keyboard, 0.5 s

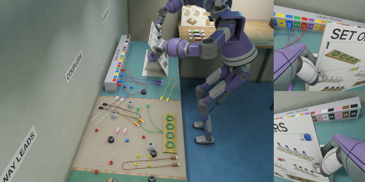R 179 816 1843, 27 61 -74, -86 50 9, 2, tips 17 33 125, 24 50 125, 6 51 123, -10 42 56. L 137 816 1464, 43 61 67, 86 -50 -9, 1, tips 17 -35 125, 23 -50 126, 5 -52 125, -10 -42 56. Base. Camera 966, 0 60 80, 100 1 0

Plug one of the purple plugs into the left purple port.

R> z32 thumb -1 -15 0 index 0 18 1 middle 0 16 2 ring 0 -1 4 L> d1 w1 z32 thumb -1 14 0 index 0 -17 -1 middle 0 -16 0 ring 0 1 5
